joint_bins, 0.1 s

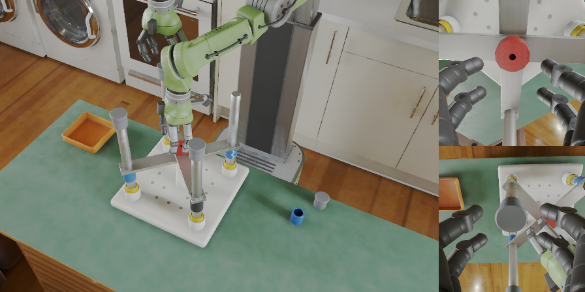R joints -11 11 87 19 109 161 30, 557 -103 377, 0 0 -100, 0 100 0, 60, tips 18 -38 147, 18 38 147, -18 38 147, -18 -38 147. L joints -18 49 23 20 149 105 31, 674 -11 222, 7 -6 -100, 70 71 0, 60, tips 18 38 146, 18 -38 146, -18 -38 146, -18 38 146. Torso joints 843. Base. Camera 1360 425 1081, -62 -27 -74, -44 90 4

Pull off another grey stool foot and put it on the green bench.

128 128 128 128 128 128 128 120 128 129 128 128 127 128 128 127 128 128 129 128 128 128 128 128 128 128 128 122 128 128 128 128 128 128 128 128 128 128 128 128 128 128 128 128
